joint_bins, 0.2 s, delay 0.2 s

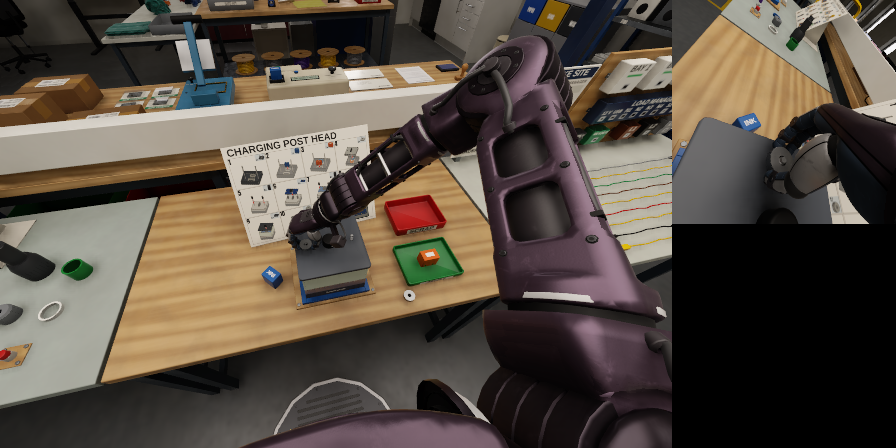R joints 111 22 -146 107 60 -4 42, 462 -18 153, 0 0 -100, 39 92 0, 24, tips 13 21 104, 20 57 105, 5 59 105, -8 35 48, -18 34 43. Torso joints 735. Base. Head -13 52. Camera 125 -18 650, 61 -14 -78, -22 -98 0

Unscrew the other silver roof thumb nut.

103 155 173 140 111 71 147 130 128 124 128 128 133 127 128 133 127 128 127 132 128 128 130 128 128 128 128 128 128
